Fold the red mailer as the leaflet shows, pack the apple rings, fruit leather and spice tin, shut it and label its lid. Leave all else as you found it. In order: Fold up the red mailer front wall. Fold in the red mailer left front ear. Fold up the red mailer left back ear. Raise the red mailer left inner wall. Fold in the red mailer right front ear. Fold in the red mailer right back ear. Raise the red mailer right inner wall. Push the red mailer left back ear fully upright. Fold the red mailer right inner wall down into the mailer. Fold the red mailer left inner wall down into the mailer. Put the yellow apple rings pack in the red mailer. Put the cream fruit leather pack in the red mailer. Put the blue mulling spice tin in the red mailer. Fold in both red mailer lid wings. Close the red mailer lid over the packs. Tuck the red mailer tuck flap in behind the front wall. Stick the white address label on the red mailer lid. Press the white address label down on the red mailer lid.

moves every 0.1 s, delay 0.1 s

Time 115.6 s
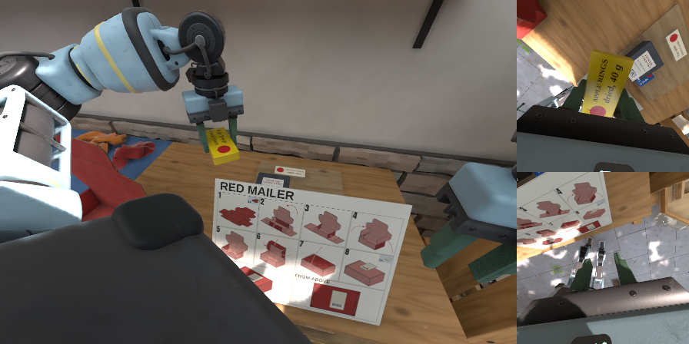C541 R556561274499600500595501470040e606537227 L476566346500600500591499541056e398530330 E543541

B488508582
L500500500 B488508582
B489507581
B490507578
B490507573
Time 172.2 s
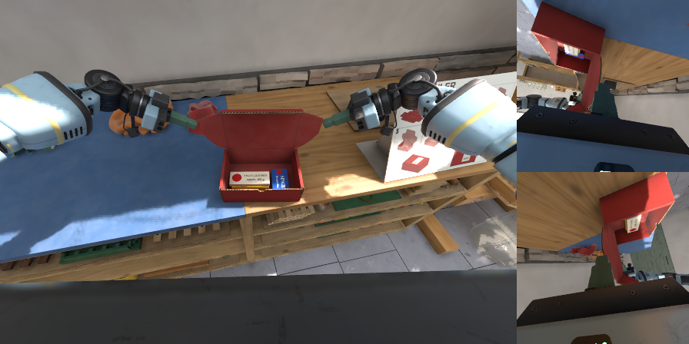C554 R546595363419557512485500401000e616561283 L453594363580558516480500598000e384551282 E499553

R496500500 L505500499
R495500500 L505500500
R500500500 L500500500
hold
hold
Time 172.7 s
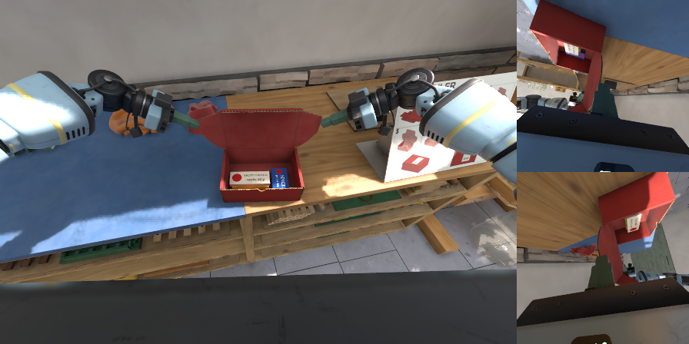C554 R546595363419557513485500401000e616561283 L454594363580558516480500598000e384551282 E499553

hold
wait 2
R501500501 L499500500
R502500502 L498500499
R502500503 L498500498
R500500504 L499500496
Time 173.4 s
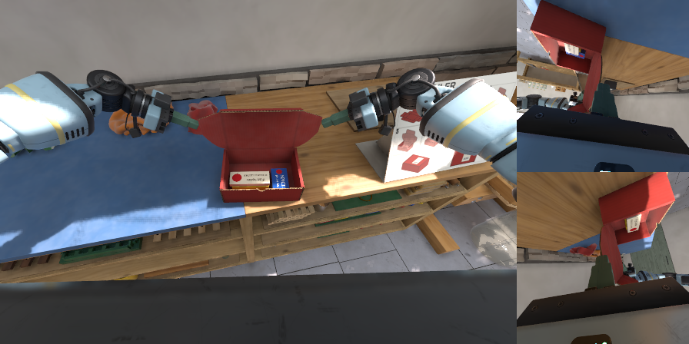C554 R546595363419557512485500401000e615561283 L453594362580558516480500598000e384551282 E499553

hold
hold
R500500500
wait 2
R498500499 L502500499
R496500497499499500500 L504499497501499499500
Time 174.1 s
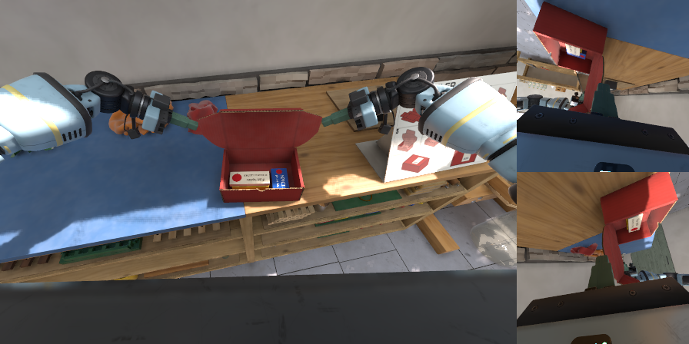C554 R546595364419557513485500401000e614561284 L453594362580558516480500598000e383551281 E499553

R496500493 L504499493
R496500490500499500500 L504500489
R497501486 L504501485
R495501482500498500500 L507501481499502500500
R490502477500497500500 L512501478499504500500
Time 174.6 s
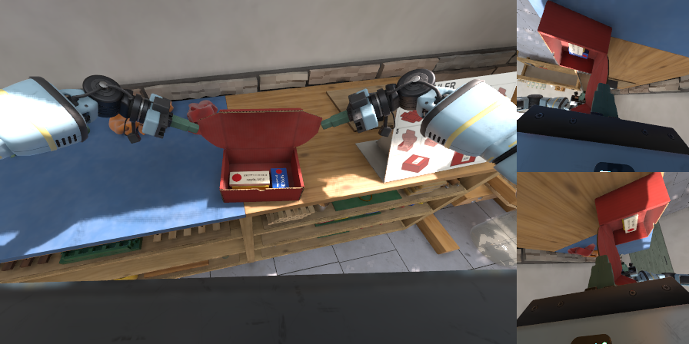C554 R545595360419557512486500401000e618561280 L455593356580557518479499598000e378550277 E499553

R483502474500495500500 L519501476500505500500
R476502475499493500500 L526501478500507500500
R472503480499491500500 L529502482500509500500
R469504489499491500500 L530503491499509500500
R469503496500491500500 L530503499499509500500e521501519
